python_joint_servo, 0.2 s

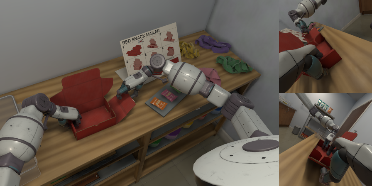R joints 81 41 -54 79 117 -68 -68, 777 -128 97, 1 39 -92, 3 92 39, 34, tips 23 20 139, 23 96 141, 9 54 93. L joints 93 41 -75 76 107 -67 -71, 795 175 23, 8 0 -100, 10 100 1, 3, tips 21 -51 151, 29 -75 153, 6 -75 153. Torso joints 461. Base. Camera 115 306 1034, 52 -41 -75, -53 -84 10
right.servo_j([1.405, 0.717, -0.938, 1.383, 2.043, -1.180, -1.190])
right.gripper.move(0.034)
right.move_thumb(0.023, 0.020, 0.139)
right.move_index(0.023, 0.096, 0.141)
right.move_middle(0.009, 0.054, 0.093)
left.servo_j([1.623, 0.720, -1.314, 1.331, 1.861, -1.171, -1.247])
left.gripper.move(0.003)
left.move_thumb(0.021, -0.051, 0.151)
left.move_index(0.029, -0.075, 0.153)
left.move_middle(0.006, -0.075, 0.153)
torso.move(0.461)
base.move(0.000, 0.000, 0.000)

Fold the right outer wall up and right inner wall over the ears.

right.servo_j([1.431, 0.746, -0.948, 1.378, 2.021, -1.220, -1.178])
right.move_index(0.023, 0.095, 0.140)
left.servo_j([1.620, 0.716, -1.317, 1.325, 1.858, -1.171, -1.253])
left.gripper.move(0.000)
left.move_thumb(0.021, -0.073, 0.141)
left.move_index(0.029, -0.059, 0.147)
left.move_middle(0.006, -0.070, 0.151)
